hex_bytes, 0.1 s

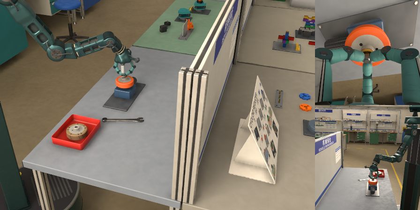R -164 933 1687, 3 100 1, -87 3 -49, 13, tips 0 -15 136, 12 7 136, -12 7 136. Base. Camera 1059, 1 55 83, 100 -2 0

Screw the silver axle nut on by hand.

800800800800800800EA98007E680D81A80D80E7D980D80E800800800
